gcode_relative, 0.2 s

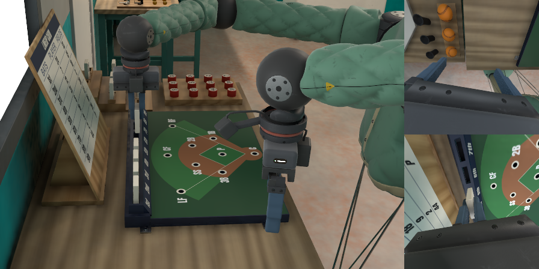R 762 99 958, 0 0 -100, -97 -24 0, 11. L 419 593 1061, 0 0 -100, 0 -100 0, 110. Base. Camera 456 1313 1538, 10 -89 -45, -99 -13 4

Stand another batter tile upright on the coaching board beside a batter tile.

T1 G91 G1 X0.2 Y10.9 Z-11.7 A0.0 B0.0 C0.0 S0.3
